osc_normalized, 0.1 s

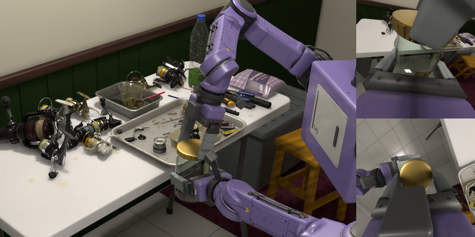R 482 19 248, 25 10 -96, 35 -94 0, 83. L 483 14 159, 33 -91 -24, -94 -34 0, 88. Camera 749 1263 998, -16 -87 -47, -99 15 4

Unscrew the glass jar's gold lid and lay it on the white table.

[0.001, 0.000, 0.022, 0.000, 0.000, 0.000, -0.55, 0.000, 0.000, 0.000, 0.000, 0.000, 0.000, -0.65]
